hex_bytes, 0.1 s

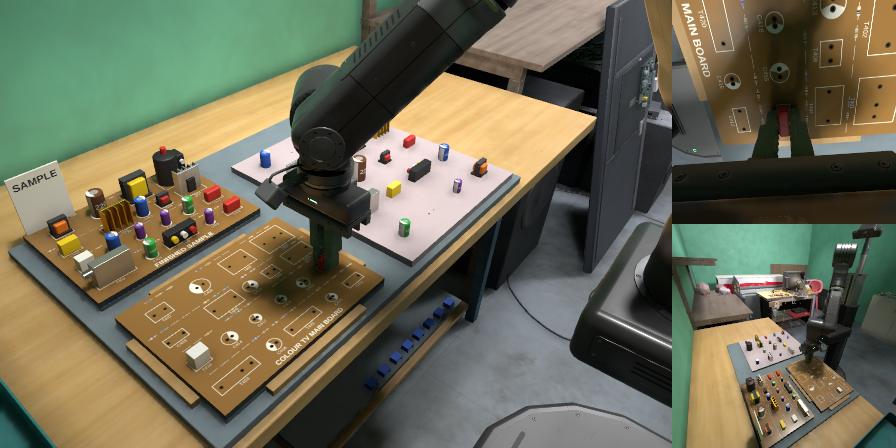R -8 484 565, 0 100 0, -76 0 65, 11. Camera 1291, 1 60 80, 100 -1 0

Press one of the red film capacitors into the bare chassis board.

80080080080A7FD7FDC48
